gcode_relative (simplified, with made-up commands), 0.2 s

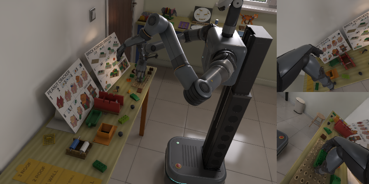R 507 -189 30, 0 -1 -100, 21 98 -2, 58, tips 16 7 124, 27 81 125, 6 81 124, -13 42 57. L 542 246 423, 0 0 -100, -100 0 0, 96, tips 17 13 122, 29 -106 123, 6 -107 125, -18 -107 121. Camera 424 1286 977, 5 -81 -59, -99 -12 7

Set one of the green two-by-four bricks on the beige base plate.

T1 G91 G1 X0.4 Y0.7 Z-0.1 A0.0 B0.0 C0.4 S43.0
